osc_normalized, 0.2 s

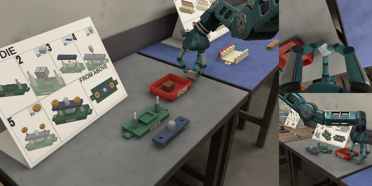R 581 -193 42, 0 0 -100, -65 -76 0, 32, tips 0 -27 153, 13 7 149, -27 16 153. Base. Camera -129 558 549, 70 -49 -52, -57 -82 0

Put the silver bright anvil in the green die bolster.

[-0.019, 0.047, 0.235, 0.000, 0.000, 0.020, 0.77, 0.000, 0.000, 0.000, 0.013, 0.007, 0.010, 0.000, 0.000, 0.000, 0.000, 0.000, 0.000]
